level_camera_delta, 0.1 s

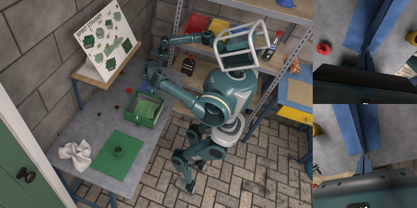R 128 1156 1366, -7 99 -9, -93 -3 36, 2. L 52 1157 1148, 3 100 7, 99 -2 -12, 2. Base. Camera 1228, 7 76 64, 100 -9 0

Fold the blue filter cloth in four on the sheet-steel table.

R489512504499500501498 L489512504499493500498
